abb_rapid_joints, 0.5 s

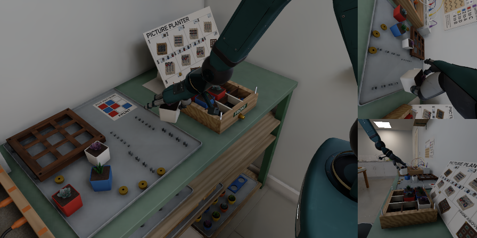R joints 15 23 130 -17 -48, 540 -143 190, 15 -50 -85, 93 37 -6, 69, tips 17 42 122, 27 143 97, 3 109 125. Torso joints 701. Base. Camera 220 476 730, 35 -68 -65, -89 -45 -1
MoveAbsJ [14.9,23.3,129.9,-17.5,-48.3], vmax, fine, tool0;
g_MoveTo 68.9;
Set_thumb [17.3,42.2,121.8];
Set_index [26.9,143.4,96.9];
Set_middle [3.3,108.9,125.1];
Set_torso [701.3];
Set_base [0.0,0.0,0.0];

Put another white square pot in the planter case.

MoveAbsJ [30.9,26.3,124.5,-15.7,-47.1], vmax, fine, tool0;
g_MoveTo 54.1;
Set_thumb [16.6,47.9,119.8];
Set_index [26.7,143.6,96.7];
Set_middle [4.2,102.0,126.5];
